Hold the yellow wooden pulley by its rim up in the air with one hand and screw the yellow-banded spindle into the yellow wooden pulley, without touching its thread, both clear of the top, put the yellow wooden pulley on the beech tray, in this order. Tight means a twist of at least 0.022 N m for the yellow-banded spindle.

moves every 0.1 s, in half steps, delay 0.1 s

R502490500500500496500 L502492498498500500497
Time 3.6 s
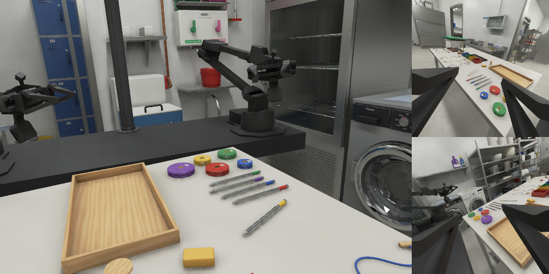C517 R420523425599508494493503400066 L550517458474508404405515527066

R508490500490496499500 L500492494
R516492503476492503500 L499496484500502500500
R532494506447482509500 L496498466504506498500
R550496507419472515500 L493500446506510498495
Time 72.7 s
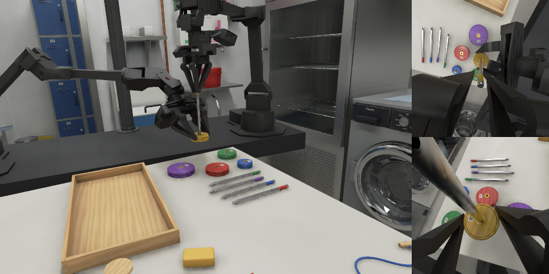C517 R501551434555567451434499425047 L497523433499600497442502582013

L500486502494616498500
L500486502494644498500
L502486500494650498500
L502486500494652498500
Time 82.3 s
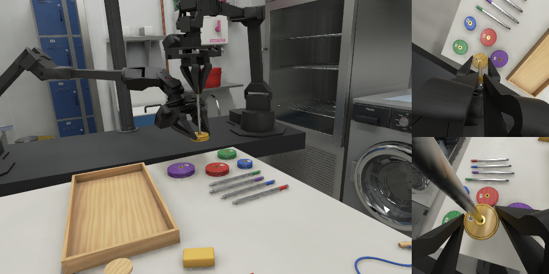C517 R501551434555567451434499425047 L497524433500600497410499456007

L500484500494644498500
L500484500494602500500
L500484500496554502500
hold
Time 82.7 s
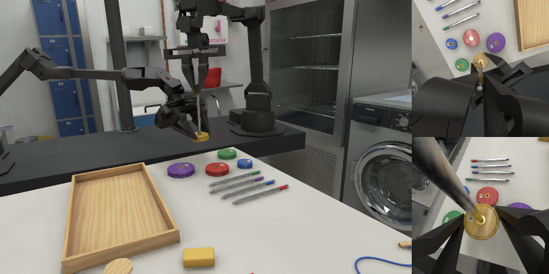C517 R501551434555567451434499425047 L497524433499600496404500529007

hold
L502484502496502502526
hold
hold
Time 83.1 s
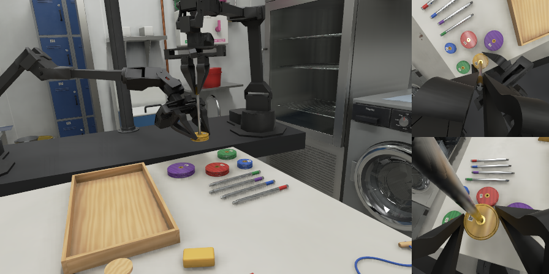C517 R501551434555567451434499425047 L497524433499600497405500532028

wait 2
L498482504
L498478504
L498466504
L500452506496502504500
L504436508494502504500
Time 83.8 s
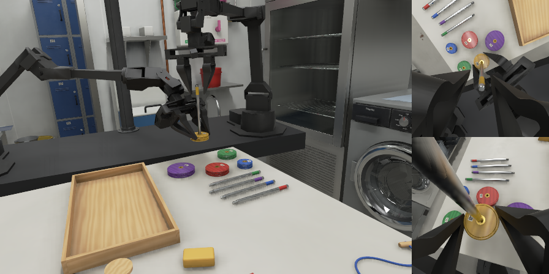C517 R501551434555567451434499425047 L498524433500600497405501532033

L509430513490500505500
R504462498 L523432521478498507500
R502462494 L536440530463496508500
R491462479500504494500 L548458539449494511500
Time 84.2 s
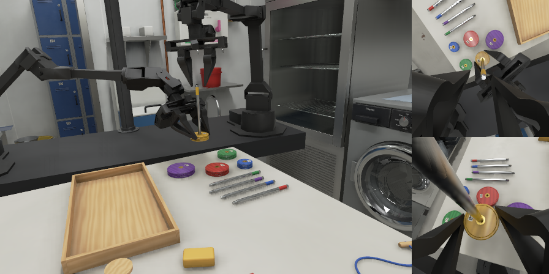C517 R501551434555567451434499425047 L500517435499600493405501532033

R480460459500508494500 L554474543439492513500
R464452428502516492500 L556486543431492516500
R454436399503520490500 L556492543429492520500
R445432381503524490500 L556498543429494522500
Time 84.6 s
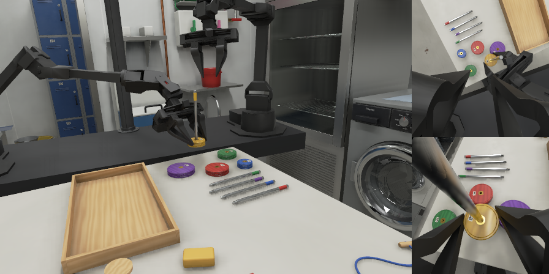C517 R497554429551569449430498428047 L508515442495593463403505525033

R439436372500526492500 L554500541433496522500
R437442374500526492500 L544502535443498521500
R437446382500526492500 L533500526455502517500
R436452388499524490500 L519498517469502512500
